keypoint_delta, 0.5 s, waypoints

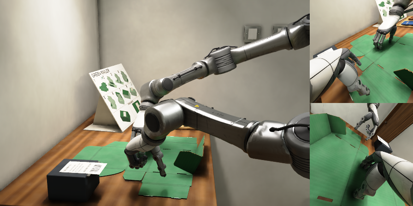R -36 445 1173, -2 100 -1, -33 -1 -94, 82, tips 11 2 134, 25 99 135, 6 100 135, -11 100 131. L -20 408 937, 22 93 29, 85 -4 -53, 53, tips 11 -2 135, 16 -95 135, 7 -47 80, -10 -44 72. Base. Camera 463, 0 22 98, 100 1 0

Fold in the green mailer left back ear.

R501510500498500488509502515t501506501i500500500m501498501r500499500 L486489535443519467520502484t503485490i500513488m500500500r500500500 B500500500
